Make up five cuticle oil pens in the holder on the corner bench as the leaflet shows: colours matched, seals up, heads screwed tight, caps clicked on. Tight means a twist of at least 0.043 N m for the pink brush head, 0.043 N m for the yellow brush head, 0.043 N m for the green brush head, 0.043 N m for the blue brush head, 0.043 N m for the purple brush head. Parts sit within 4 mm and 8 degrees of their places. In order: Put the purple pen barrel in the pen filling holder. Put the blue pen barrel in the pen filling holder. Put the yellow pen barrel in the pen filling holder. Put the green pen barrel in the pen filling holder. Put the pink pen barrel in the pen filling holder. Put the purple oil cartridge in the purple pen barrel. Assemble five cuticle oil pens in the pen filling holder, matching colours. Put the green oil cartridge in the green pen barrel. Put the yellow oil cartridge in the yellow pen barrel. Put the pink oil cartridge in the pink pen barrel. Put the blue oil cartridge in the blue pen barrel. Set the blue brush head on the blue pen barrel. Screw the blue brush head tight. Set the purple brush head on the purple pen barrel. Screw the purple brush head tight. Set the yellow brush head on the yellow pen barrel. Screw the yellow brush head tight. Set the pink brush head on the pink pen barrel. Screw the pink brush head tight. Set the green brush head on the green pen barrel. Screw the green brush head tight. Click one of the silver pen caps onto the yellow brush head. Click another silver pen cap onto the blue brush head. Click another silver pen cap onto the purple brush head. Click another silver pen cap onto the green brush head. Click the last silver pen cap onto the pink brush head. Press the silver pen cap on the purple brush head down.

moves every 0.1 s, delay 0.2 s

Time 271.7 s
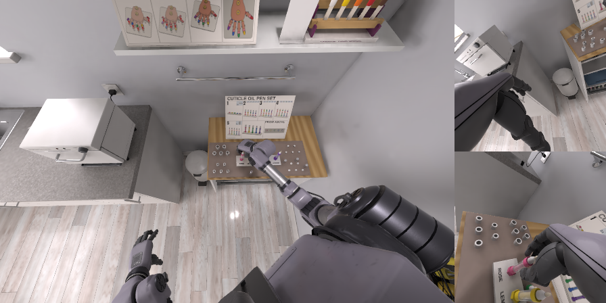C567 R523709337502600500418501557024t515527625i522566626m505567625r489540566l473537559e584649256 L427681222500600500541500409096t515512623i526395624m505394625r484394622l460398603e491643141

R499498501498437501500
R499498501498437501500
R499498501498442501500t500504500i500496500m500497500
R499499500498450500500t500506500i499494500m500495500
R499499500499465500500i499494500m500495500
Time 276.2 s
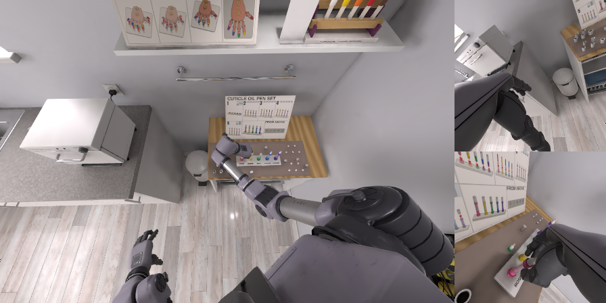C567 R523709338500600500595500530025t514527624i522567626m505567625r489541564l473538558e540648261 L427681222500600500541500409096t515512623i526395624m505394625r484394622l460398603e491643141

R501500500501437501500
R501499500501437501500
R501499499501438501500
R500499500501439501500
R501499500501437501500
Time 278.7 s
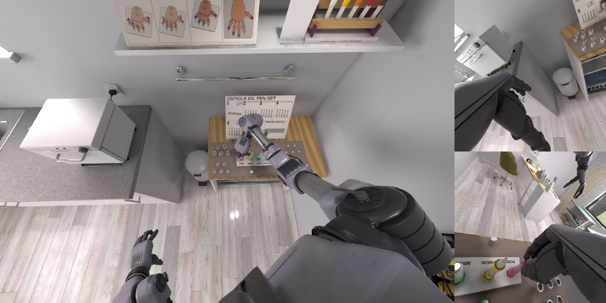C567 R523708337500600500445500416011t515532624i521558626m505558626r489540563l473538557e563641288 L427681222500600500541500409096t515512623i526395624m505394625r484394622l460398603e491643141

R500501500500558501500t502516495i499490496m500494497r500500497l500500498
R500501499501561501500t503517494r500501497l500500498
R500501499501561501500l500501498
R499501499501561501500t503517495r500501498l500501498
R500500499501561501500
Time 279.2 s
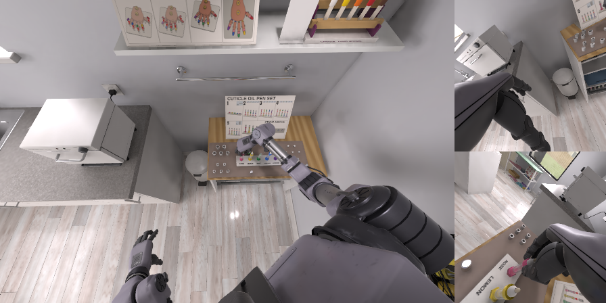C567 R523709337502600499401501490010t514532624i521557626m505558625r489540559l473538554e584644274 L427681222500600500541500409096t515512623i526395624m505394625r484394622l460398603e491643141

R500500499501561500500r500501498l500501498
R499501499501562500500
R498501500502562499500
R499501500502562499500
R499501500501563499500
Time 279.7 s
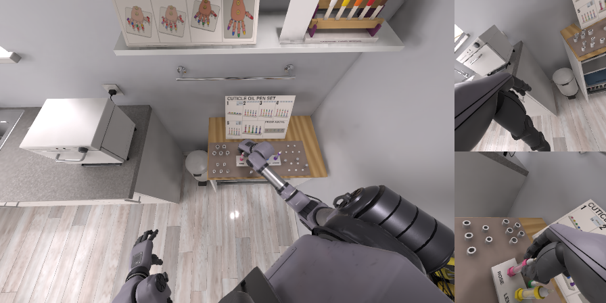C567 R523709337499600498447501585010t515533624i521558626m505558625r488542556l472539551e578650249 L427681222500600500541500409096t515512623i526395624m505394625r484394622l460398603e491643142

R499501500501562498500
R499500500500563498500
R499501500500562499500
R500501501500561499500
R500500500499558498500t502510497i499494498m500496499
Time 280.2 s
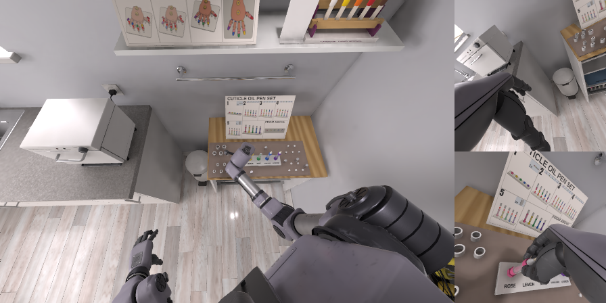C567 R523709337499600500554501584010t515533624i521558626m505558625r488542556l472539551e552651247 L427681222500600500541500409096t515512623i526395624m505394625r484394622l460398603e491643142

R500500500499548498500t500502500i500499500m500499500
R500500500499535498500t500499500i500501500m500501500
R500500499499518499500
Rt500500499i500501500m500501500
Rt500499500i500501500m500501500
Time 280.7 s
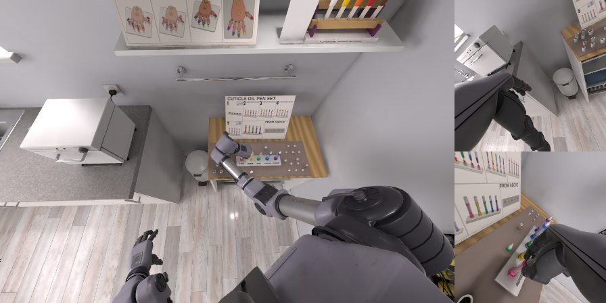C567 R523709338500600501600500509013t514531625i521559626m505559625r488542556l472539551e538646265 L427681222500600500541500409096t515512623i526395624m505394625r484394622l460398603e491643141

Rt500496500i500504500m500504500
Rt501494500i501509499m500507500r500499504l500499503
Rt501496500i501507499r500499505l500499504
R500500500500489500500t501500500i500504500m500503500r500500506l500499505
R500500500500473500500r500499506l500499505
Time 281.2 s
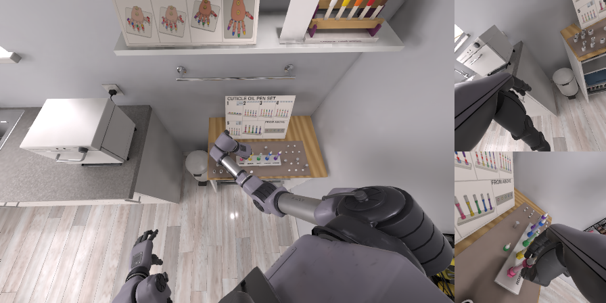C567 R523709337500600500600500503021t514527625i522563626m505563625r488542557l472539552e537646267 L427681222500600500541500409096t515512623i526395624m505394625r484394622l460398603e491643141

R500501498500457500500i500499500l500499504
R500501499500446500500r500499503
R500500499500441500500
R501500499501438500500r500500501l500500501
R501500499501439501500
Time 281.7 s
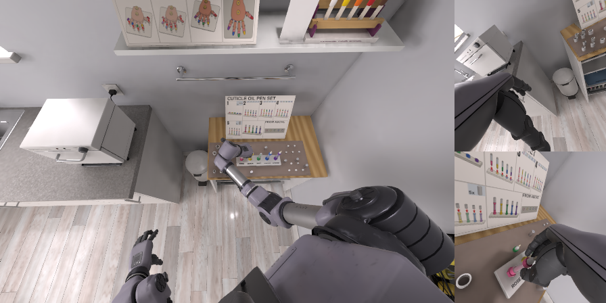C567 R523709337500600499583500556024t515527624i522567625m505566625r489540565l473537559e544650254 L427681222500600500541500409096t515512623i526395624m505394625r484394622l460398603e491643141

R501499499501438501500
R500498500501438501500
R500499500500438501500
R500499501500438501500
R501499501500437502500
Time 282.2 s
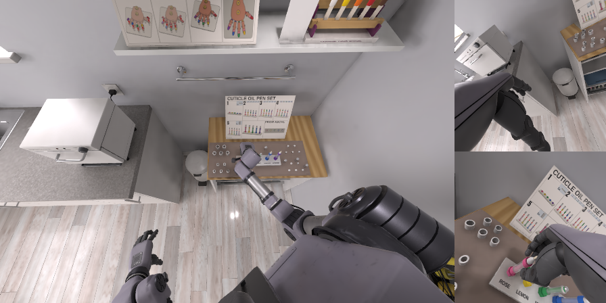C567 R523709337501600499486501599024t515527624i522567625m505566625r489540566l473537560e567652243 L427681222500600500541500409096t515512623i526395624m505394625r484394622l460398603e491643141

R501499500499438502500
R500498500499439501500
R499498501499438501500
R499498501499438501500
R500498501498439501500
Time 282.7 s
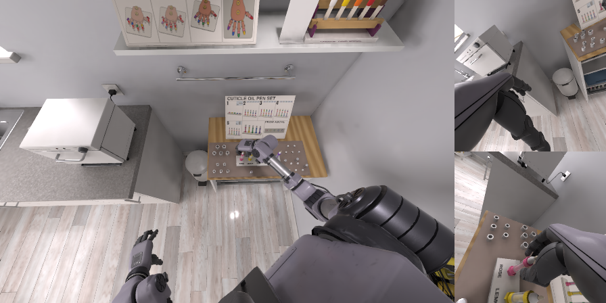C567 R524709337502600500405502531024t515527624i522567625m505566625r489540566l473537560e587647263 L427681222500600500541500409096t515512623i526395624m505394625r484394622l460398603e491643141

R500499501498438501500t500501500
R499498501498444501500t500505500i500496500m500496500
R498498500499453500500i500495500m500495500
R499498499499470499500t500505500i500495500m500495500
R499499499499487499500t500505500i500495500m500495500
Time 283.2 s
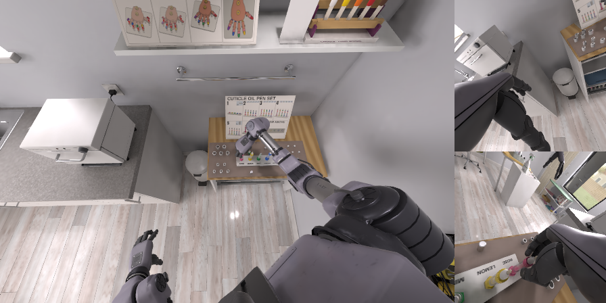C567 R524709338500600501429500430022t515529625i522566625m505565625r489540566l473537560e570642285 L427681222500600500541500409096t515512623i526395624m505394625r484394622l460398603e491643142

R500500500499497499500t500505500i500495500m500495500
Rt500501500i500499500m500499500
Rt501507497i500497498m500498498r500500499l500500499
Rt501514495i500494497m500495497r500500497l500500497
R500500500500502500500t501517494i499492497m500493497
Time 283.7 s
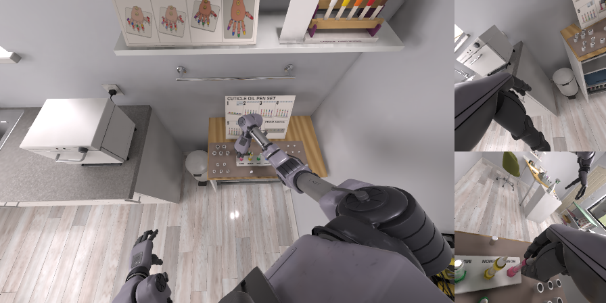C567 R523708337500600500450500413013t515532625i522561626m505560626r489540566l473537560e561641289 L427681222500600500541500409096t515512623i526395624m505394625r484394622l460398603e491643141

R500499500500504500500t501515495r500500497l500500497
R501500500500513500500r500500497l500500498
R501500500500526500500l500500498
R501500500500542500500r500500497l500500498
R500501499500553500500
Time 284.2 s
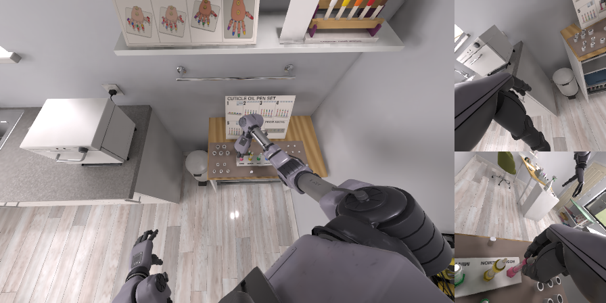C567 R523709337500600500443500418010t515535624i522560625m505559625r489540562l473538556e564641288 L427681222500600500541500409096t515512623i526395624m505394625r484394622l460398603e491643141

R500501499500559501500t502514495r500501497l500501498
R500500499501562501500
R500500499501562501500
R499500499501562501500r500501498l500501498
R499500499501561501500
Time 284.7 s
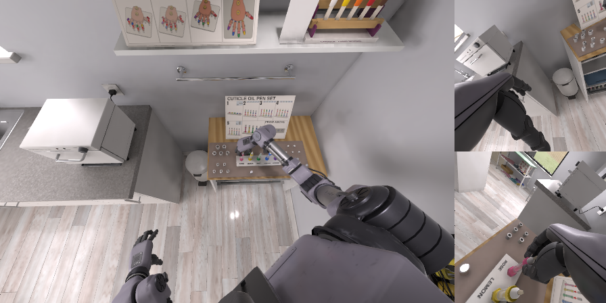C567 R524709337502600499400501498010t515535624i522560625m505559625r488541558l473538553e585645272 L427681222500600500541500409096t515512623i526395624m505394625r484394622l460398603e491643141

R499500499502563500500
R499500500502561499500
R498500500501561499500
R498500500501562499500
R499500500501563499500
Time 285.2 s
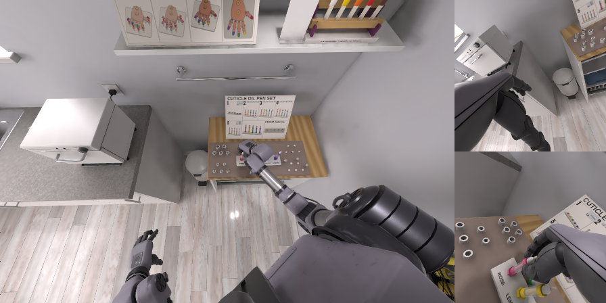C567 R523709337500600499454501589010t515535624i522561625m505559625r488542556l472539551e576651247 L427681222500600500541500409096t515512623i526395624m505394625r484394622l460398603e491643142

R499500501501563499500
R499500501501562498500
R499500501500562498500
R499500501500561499500t503513496r500501500l500501500
R500500501500555499500t501506499i500497499m500497499
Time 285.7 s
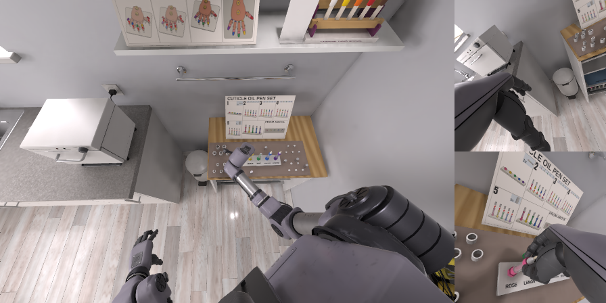C567 R523709337499600500561501579010t515535624i522560625m505559625r488542556l472539551e551651248 L427681222500600500541500409096t515512623i526395624m505394625r484394622l460398603e491643142

R501500500499545499500t499500500i500501500m500501500r500499500l500499500
R501500499499528499500t499500500r500499500l500499500
R500500500499512499500t500500499i500501500m500501500
R500500500499503499500t501500500i500501500m500501500
Rt501499500i500502500m500502500
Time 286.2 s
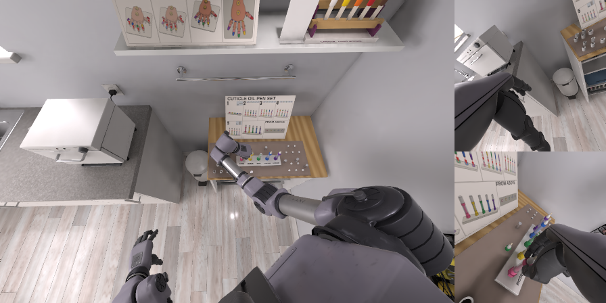C567 R523709338499600501600501506013t514533624i522562625m505561625r488542556l473539551e537646266 L427681222500600500541500409096t515512623i526395624m505394625r484394622l460398603e491643141

Rt500496500i500505500m500505500
Ri500504500m500504500
R500500500500495500500i500502500m500503500r500500502l500500502
R500500500500481500500t500498500r500499505l500499505
R500501499500466500500r500498506l500499505
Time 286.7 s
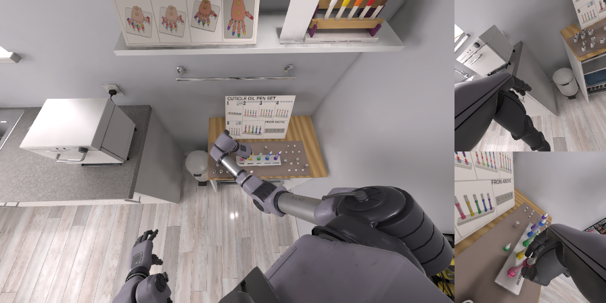C567 R523709338500600500600500503021t515529624i522566625m505565625r488542556l473539551e537646267 L427681222500600500541500409096t515512623i526395624m505394625r484394622l460398603e491643141

R500501498500452500500r500498506l500499505
R500500498500442500500r500500505l500500504
R500500498500439500500r500500504l500500503
R501499499501438501500
R501499500501438501500
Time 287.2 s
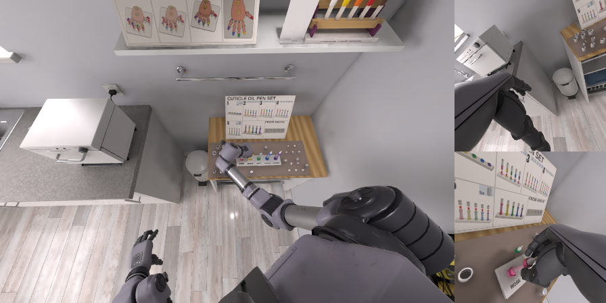C567 R523709337500600499576500565024t515528624i522566625m505566625r489540564l473538558e546650252 L427681222500600500541500409096t515512623i526395624m505394625r484394622l460398603e491643141

R501499500501439501500
R500499500501438501500
R500499500500438501500
R500499501500439501500
R500498501500439502500
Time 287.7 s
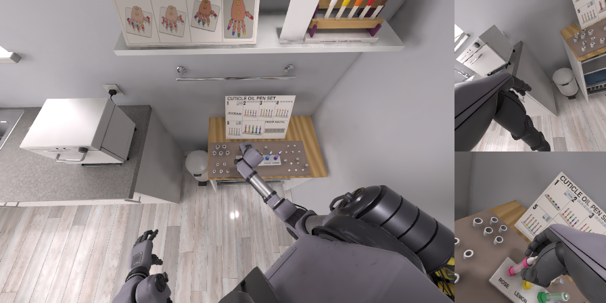C567 R523709337501600499474501597024t515528624i522566625m505566625r489540566l473538559e570652244 L427681222500600500541500409096t515512623i526395624m505394625r484394622l460398603e491643141

R501498500499438502500
R500498500499438501500
R500498501499439501500
R499499501498438501500
R500498501498437501500
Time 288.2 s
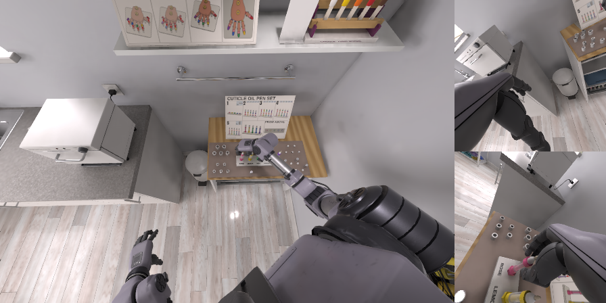C567 R524709337502600501402501519024t515528624i522566625m505566625r489540566l473538559e587646266 L427681222500600500541500409096t515512623i526395624m505394625r484394622l460398603e491643141

R499498501498440501500t500502500i500498500m500498500
R499498500499449500500t500504500i500496500m500495500
R498498500499462500500i500496500
R499499500499479499500t500504500i500496500m500495500
R500499500499493499500t500503500i500496500m500495500
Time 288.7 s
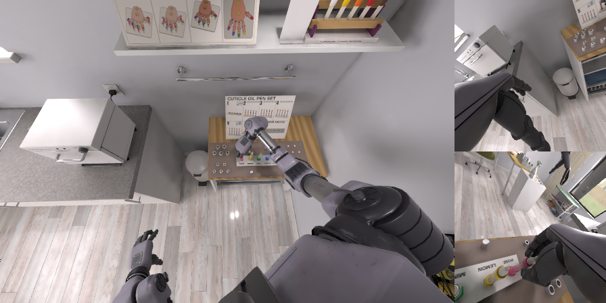C567 R524709337500600501434501424020t515529624i522564625m505564625r489540566l473538559e568642286 L427681222500600500541500409096t515512623i526395624m505394625r484394622l460398603e491643142

Rt500504500i500495500m500495500
Rt501501500i500499500m500499500
Rt501507498i500498499m500498498r500500499l500500499
Rt502513496i500495498m500496497r500500497l500500497
R500500500500502500500t502516494i499493497m500493496
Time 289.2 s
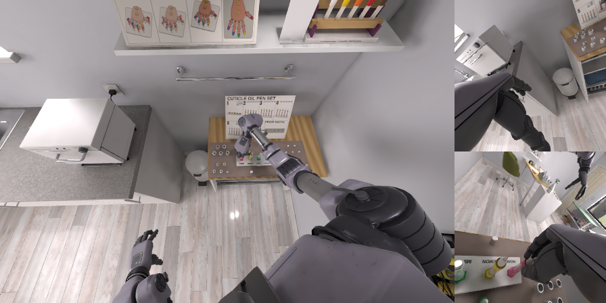C567 R523709337500600500450500413013t514531625i522560626m505559626r489540566l473538559e561641289 L427681222500600500541500409096t515512623i526395624m505394625r484394622l460398603e491643141

R500500500500509500500t501514495i499492497r500500497
R500501500500522500500t501514495i499491497r500500497l500500498
R501501500500536500500t501514496l500500498
R501501499500550500500m500493498r500500497l500500498
R500500499500559500500r500501497l500501498
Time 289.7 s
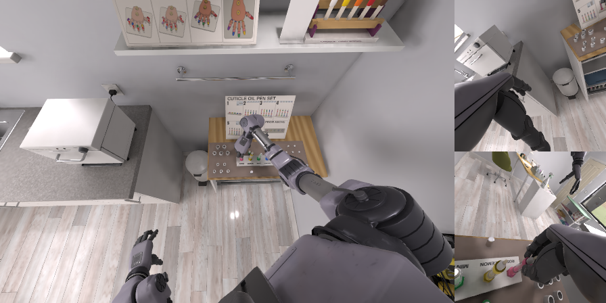C567 R523709337500600500437500422011t515534624i522561625m505558624r489540562l473538556e566642287 L427681222500600500541500409096t515512623i526395624m505394625r484394622l460398603e491643141

R500500499501561501500
R500501499501562501500i499493498r500501498l500501498
R499501499501562501500
R499500499501562501500
R499500499502561501500r500501499l500501499
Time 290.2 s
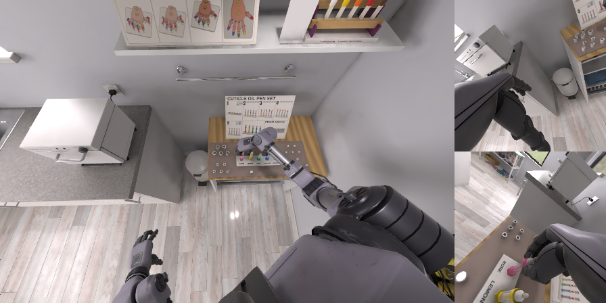C567 R523709337501600499401502512011t514533624i522560625m505558625r488541558l473539553e586645269 L427681222500600500541500409096t515512623i526395624m505394625r484394622l460398603e491643141

R499501499502561500500
R499501500501562499500
R499501500501562499500
R499501500501562499500
R498501500501562498500
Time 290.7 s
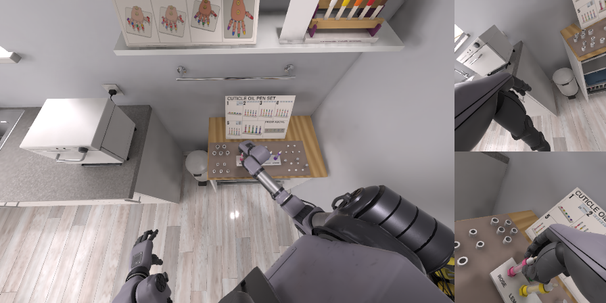C567 R523709337499600499467501595011t514534624i522560625m505558625r488542556l472540551e572651245 L427681222500600500541500409096t515512623i526395624m505394625r484394622l460398603e491643142

R499501501500562498500
R499500500500560499500
R500500500500551498500t505515495r500501499l500500499
R500500500500539498500
R500500500500522499500
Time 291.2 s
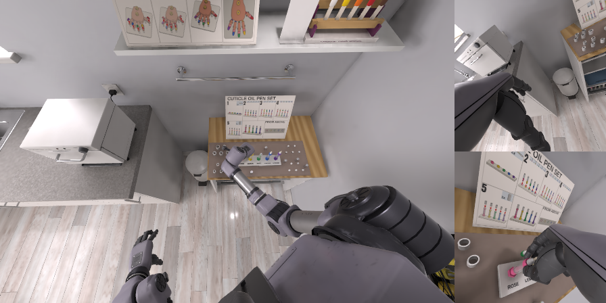C567 R523709337498600500571501571010t512534624i521559625m505559625r488542556l472540551e548651250 L427681222500600500541500409096t515512623i526395624m505394625r484394622l460398603e491643142

R500500499499508499500
hold
R500500500t507515495m500491496
R500500500500500500500t505510497i500496498m500494497
R500500500500499500500t501502500i500499500m500499500
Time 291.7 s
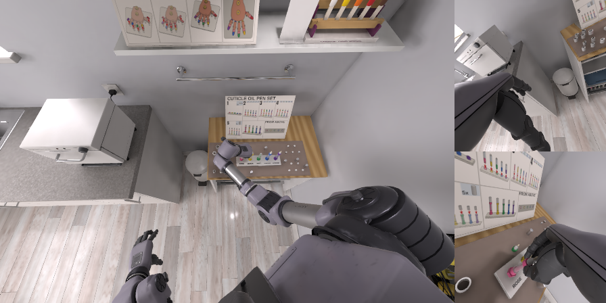C567 R523709337500600500591500541010t512534624i521559625m505559626r488543556l472540550e541649258 L427681222500600500541500409096t515512623i526395624m505394625r484394622l460398603e491643141

Rt499500500i500501500m500501500
R500500500500499500500t500499500
Ri500501500m500501500
Rt501499500i500501500m500501500
Rt501497500i500504500m500504500
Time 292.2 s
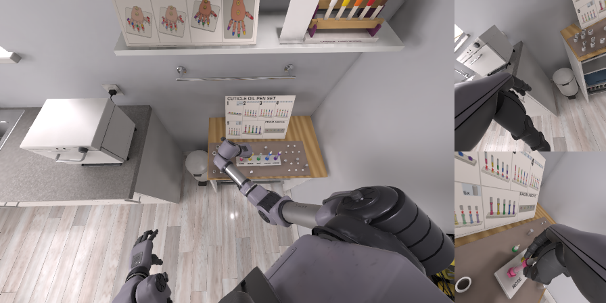C567 R523709338500600500591500542014t511532624i522560625m505561626r488543556l472540550e542649258 L427681222500600500541500409096t515512623i526395624m505394625r484394622l460398603e491643141

Rt502494500i501507500m500507500r500498504l500499503
Rt502495500i500505500m500505499r500497506l501498505
R500494500500501500500t502498500r500497507l501497506
R500484500r500499506l500499505
R500475500500499500500t501500500r500500504l500500504
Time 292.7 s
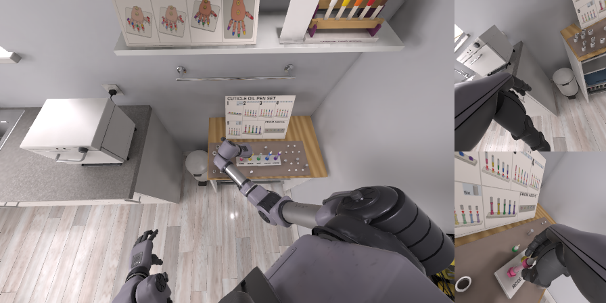C567 R523709337500600500591500542025t513527624i522567625m505567626r488541559l473539553e542649258 L427681222500600500541500409096t515512623i526395624m505394625r484394622l460398603e491643141

R501469500500496500500
R504469503500484500500r500500501
R508474508500467500500r500500501
R514483512500456500500
R519492516500453500500
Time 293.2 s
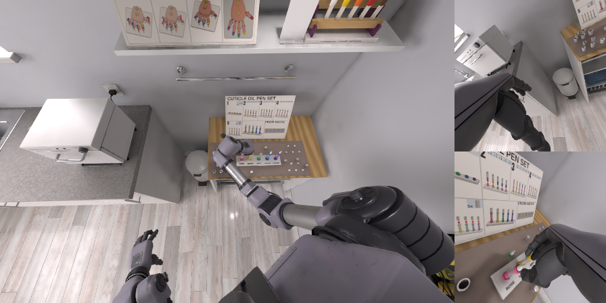C567 R523696338500600500586500551025t515527624i522567625m505567625r489540565l473538559e543650255 L427681222500600500541500409096t515512623i526395624m505394625r484394622l460398603e491643141

R520502519501452500500
R519511518501453500500
R517518515500452500500
R514522513500452501500
R510525510500453501500
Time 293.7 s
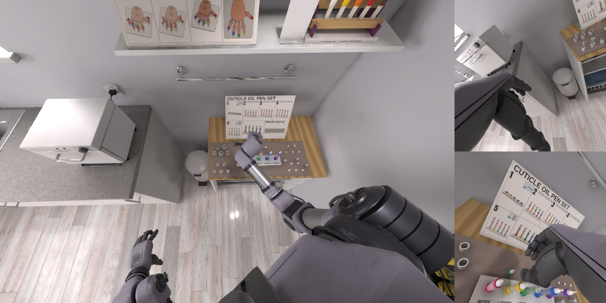C567 R532694346501600500520500598026t515526624i522567625m505567625r489540566l473538559e568652252 L427681222500600500541500409096t515512623i526395624m505394625r484394622l460398603e491643141

R509528508500452501500
R507528506500454502500
R506528505500454501500
R504527504500456501500
R502526503499458501500
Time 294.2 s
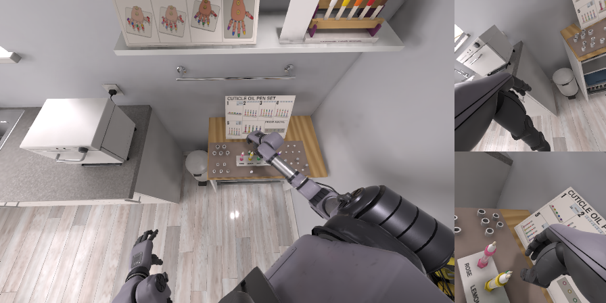C567 R537707351501600500438501579026t515526624i522567625m505567625r489540566l473538559e592645263 L427681222500600500541500409096t515512623i526395624m505394625r484394622l460398603e491643141

R502522502499465501500
R501515502499474501500
R500510500499483501500
hold
hold
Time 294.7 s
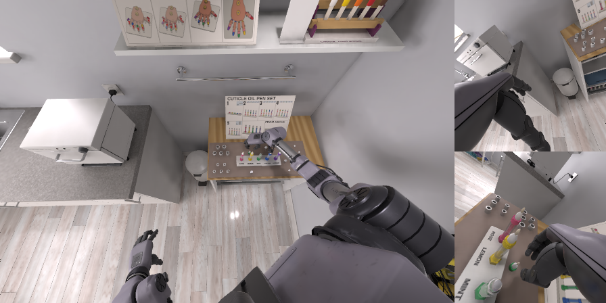C567 R539719352501600500402500522026t515526624i522567625m505567625r489540566l473538559e589641279 L427681222500600500541500409096t515512623i526395624m505394625r484394622l460398603e491643141

hold
R500500500500500500500
hold
hold
R499508498
R498516496
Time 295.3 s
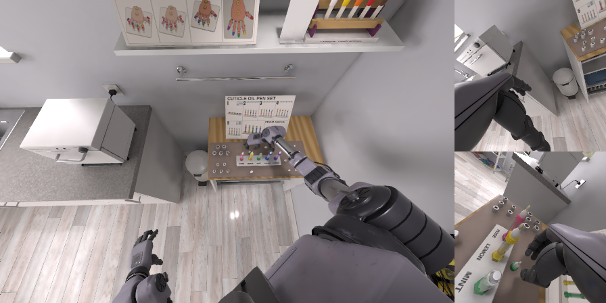C567 R538720352500600500401500515026t515526624i522567625m505567625r489540566l473538559e588641281 L427681222500600500541500409096t515512623i526395624m505394625r484394622l460398603e491643141

R497521495
R498521496t500501500i500499500m500499500
R499520497t500504500i500496500m500496500
R500516499
R500509501t500504500i500496500m500496500
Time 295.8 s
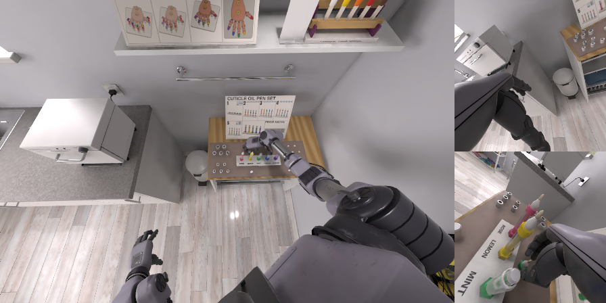C567 R538729350500600500401500515025t515527624i522566625m505566625r489540566l473538559e583642281 L427681222500600500541500409096t515512623i526395624m505394625r484394622l460398603e491643141

R500503501500499500500t500504500i500495500m500495500
hold
R501500500500499500500t500504500i500495500m500495500
Rt501499500i500501500m500495500
Rt501503499i500498499m500499499
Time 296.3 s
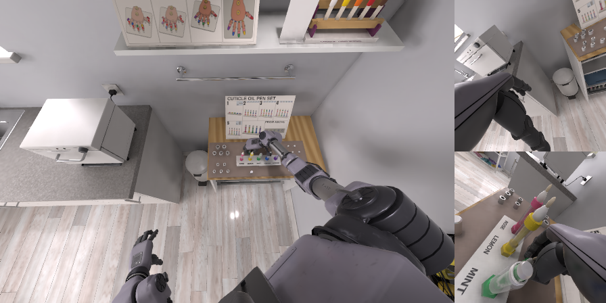C567 R537733350500600500401500514014t514532624i522561626m505560625r489540566l473538559e579642283 L427681222500600500541500409096t515512623i526395624m505394625r484394622l460398603e491643141

Rt501509497i500495498m500498498r500500499l500500499
Rt501512497m500498498r500500497l500500497
R500498500500499500500m500497498
R500489500500495500500i500494498m500496498r500500497
R503478501500489500500r500500497l500500498
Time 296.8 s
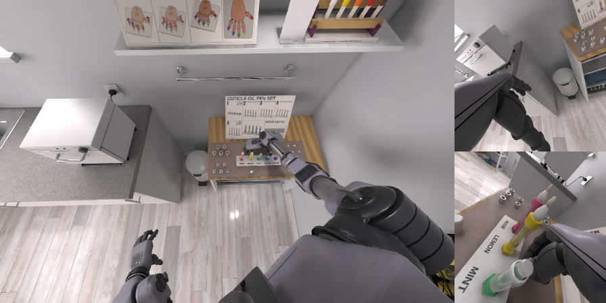C567 R538733350500600500401500514011t515533624i522560625m505559625r489540564l473538557e579642283 L427681222500600500541500409096t515512623i526395624m505394625r484394622l460398603e491643141

R512468504500475500500l500500498
R520461506500461500500t501511496i499493498m500495498r500500497l500500498
R522456500500454500500t501513496m500494498l500501498
R521455488499451500500r500501497l500501498
R518462475499453499500i499492498l500501498
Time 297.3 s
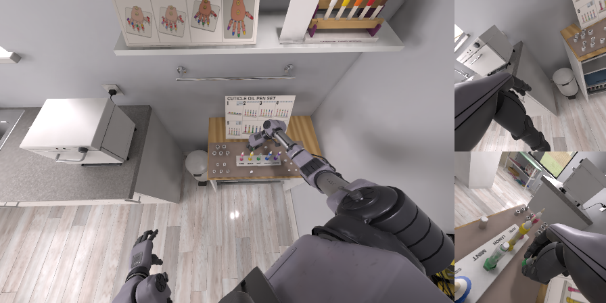C567 R543718351500600501404500471011t514533624i522560625m505559625r489540560l473538554e584638289 L427681222500600500541500409096t515512623i526395624m505394625r484394622l460398603e491643141

R513470470499456499500r500501498l500501498
R510484474498465499500
R507498483498477500500
R504502491499487500500t502513496r500501499l500501499
hold
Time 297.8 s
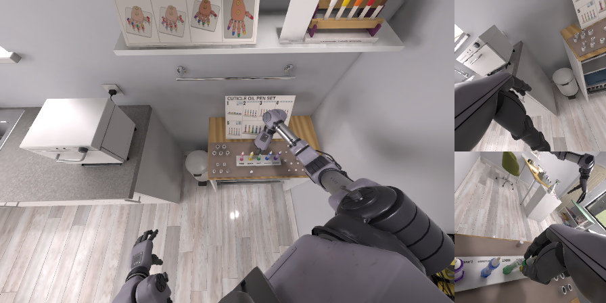C567 R551703339500600501449500414011t514534624i522559626m505559625r488541557l472539551e588636290 L427681222500600500541500409096t515512623i526395624m505394625r484394622l460398603e491643141

hold
hold
R500501499
R500503499
R500504499
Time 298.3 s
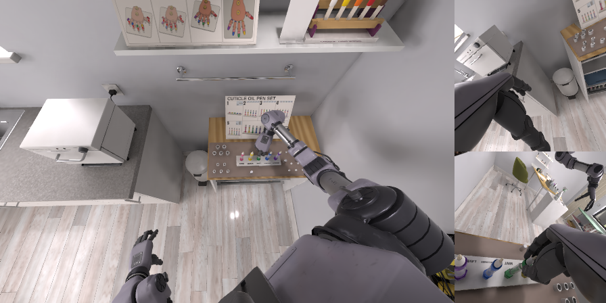C567 R551703338500600500456500410011t514534624i522559626m505559625r488542556l472540550e586637289 L427681222500600500541500409096t515512623i526395624m505394625r484394622l460398603e491643141

R500505499
R501505500
R501505500
R500505500
R499506500
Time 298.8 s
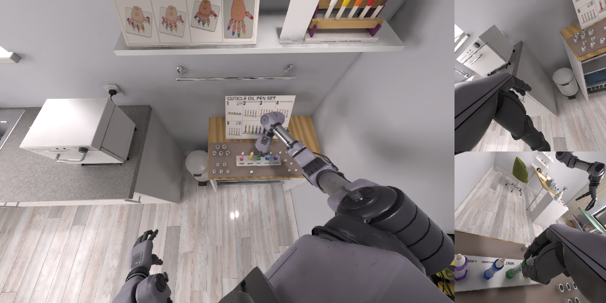C567 R552706337500600500456500410011t514534624i522559626m505559625r488542556l472540550e585637289 L427681222500600500541500409096t515512623i526395624m505394625r484394622l460398603e491643141

R499506500
R500506501
R500500500
hold
hold
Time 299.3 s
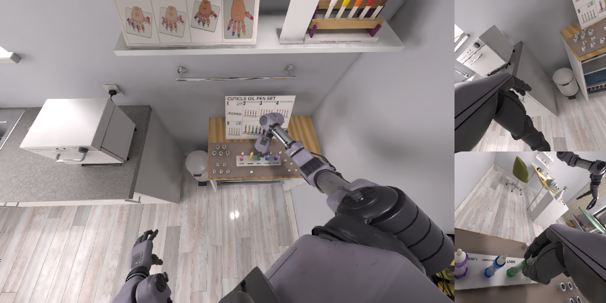C567 R551708338500600500456500410010t514533624i522559626m505558625r488542556l472540550e583638289 L427681222500600500541500409096t515512623i526395624m505394625r484394622l460398603e491643141

R500500500
hold
hold
R500500500500515500500t503513496i499492497r500501500
R500500501500532500500t503514496
R502501500500548500500
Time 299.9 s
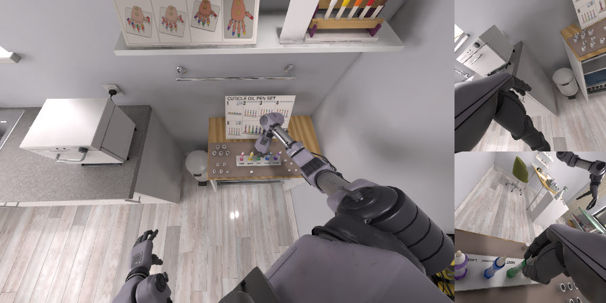C567 R551707338500600500456500410011t514533624i522559626m505559625r488542556l472540550e584638289 L427681222500600500541500409096t515512623i526395624m505394625r484394622l460398603e491643141

R501501500500556500500
R500501499500560501500
R500501499501562501500
R500501498501557501500
R499501498501554502500
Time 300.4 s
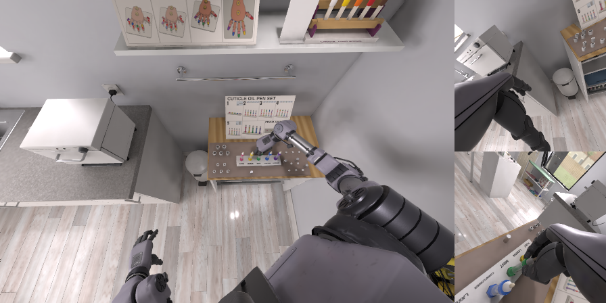C567 R551708338502600500403502474010t514533624i522559625m505558625r488543556l472540550e607631280 L427681222500600500541500409096t515512623i526395624m505394625r484394622l460398603e491643141

R499501499501551502500
R499501499501552501500
R499501499501552500500
R499501499501555500500
R499501500501558499500
